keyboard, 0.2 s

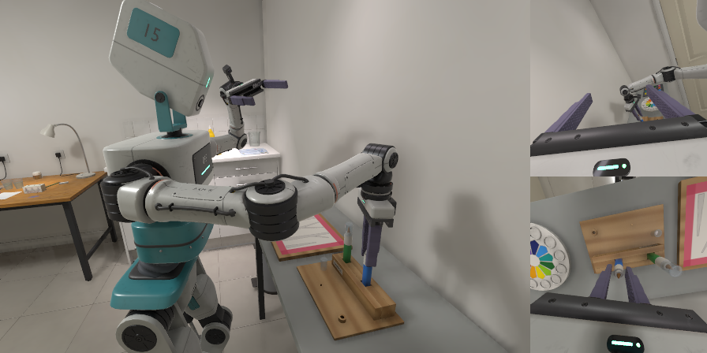R 251 396 548, 0 100 0, 12 0 99, 32. L 11 -17 836, 58 7 -81, -77 35 -53, 128. Base. Camera 1374, -1 30 95, 100 4 0

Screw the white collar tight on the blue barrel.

R> q17 x17
